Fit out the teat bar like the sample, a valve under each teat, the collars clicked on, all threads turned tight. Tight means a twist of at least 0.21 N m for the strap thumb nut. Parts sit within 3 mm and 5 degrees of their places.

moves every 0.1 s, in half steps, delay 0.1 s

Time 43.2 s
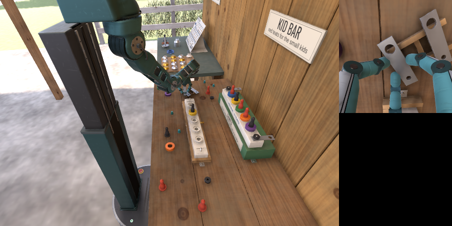C539 R519674525510598518591499458027t500481651i525514653m484509651e488622453

R503424487531448458500m507496496
R506434486523436448500
R508452480516430438500
R507470479507430434500
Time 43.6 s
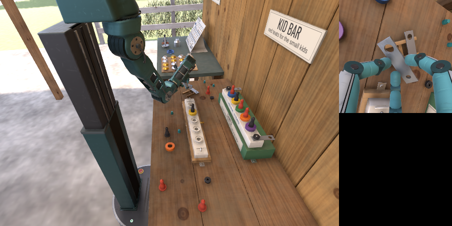C539 R520659522528584547596471494024t500483651i523513652m485509651e481628444

R508486476499432431500
R508496476490434431500
R509500478482438431500
R512500479472442434500
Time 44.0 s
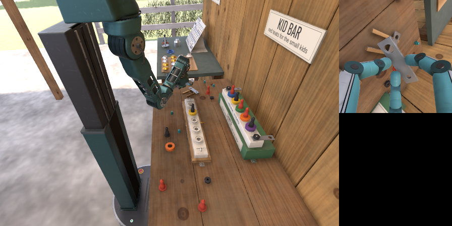C539 R522656517539568563560430538024t500483651i523513652m485509651e475632438

R512500479461442439500
R512500479453442445500
R512498479450442449500
R512496479446438458500
